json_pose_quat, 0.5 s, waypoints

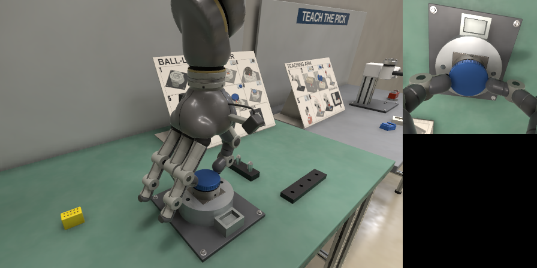R 485 -19 81, 0 0 -100, -10 100 0, 45, tips 0 -37 160, 30 112 167, 0 32 160, -30 112 167. Base. Camera 213 205 337, 71 -56 -43, -62 -79 1
{"arm": {"position": [0.485, -0.019, 0.081], "rotation": [0.001, -0.048, 0.999, -0.001], "gripper": 0.045, "thumb": [0.000, -0.037, 0.160], "index": [0.030, 0.112, 0.167], "middle": [0.000, 0.032, 0.160], "ring": [-0.030, 0.112, 0.167]}, "base": [0.000, 0.000, 0.000]}

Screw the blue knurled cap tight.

{"arm": {"position": [0.486, -0.020, 0.080], "rotation": [0.000, 0.429, 0.903, 0.000], "gripper": 0.031, "thumb": [0.000, -0.018, 0.152], "index": [0.030, 0.100, 0.174], "middle": [0.000, 0.003, 0.145], "ring": [-0.030, 0.098, 0.175]}}
